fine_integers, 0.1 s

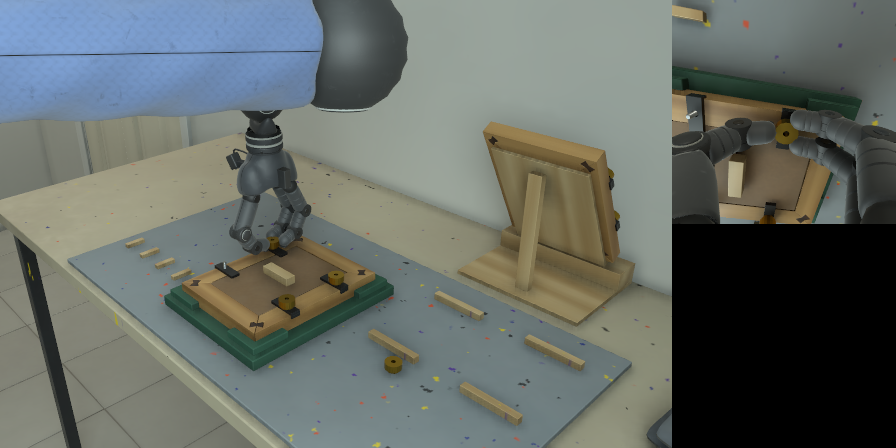R 775 -79 61, 0 0 -100, 99 11 0, 13, tips 0 -19 158, 15 16 159, -15 17 160. Base. Camera 154 -921 614, 61 66 -44, 73 -68 -1
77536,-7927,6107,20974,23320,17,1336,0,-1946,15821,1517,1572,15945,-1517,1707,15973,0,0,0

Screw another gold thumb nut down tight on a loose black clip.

77571,-7935,6121,20810,23484,13,0,0,-1556,15603,1517,1303,15848,-1517,1296,15812,-2,-2,3
